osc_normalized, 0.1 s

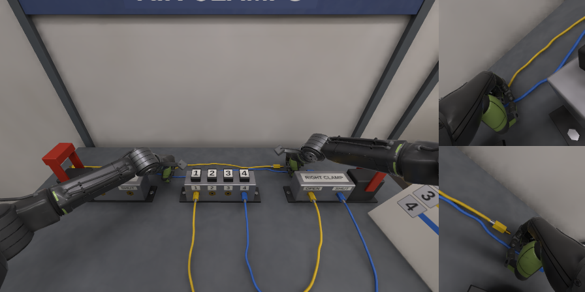R 638 -275 -5, -5 0 -100, 100 -5 -5, 0, tips 18 35 106, 19 50 106, 6 44 68, -10 40 59, -21 40 54. L 617 184 -5, 8 -1 -100, -99 7 -8, 0, tips 18 -36 105, 20 -51 107, 7 -43 66, -10 -40 58, -21 -40 53. Base. Head 0 37. Camera 108 0 533, 80 0 -61, 0 -100 0

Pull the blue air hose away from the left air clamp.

[0.002, -0.001, 0.016, 0.000, 0.000, 0.000, 1.00, 0.000, 0.000, 0.000, 0.000, 0.000, 0.000, 0.000, 0.000, -0.006, 0.000, 0.000, 0.000, -0.002, 0.006, -0.008, 0.000, 0.000, 0.018, 0.000, 0.000, 0.000, 1.00, 0.000, 0.000, 0.000, 0.000, 0.000, 0.000, 0.000, -0.003, -0.006, 0.000, 0.000, 0.000, 0.000, 0.000, 0.000, 0.000, 0.000, 0.000, 0.000, 0.000]
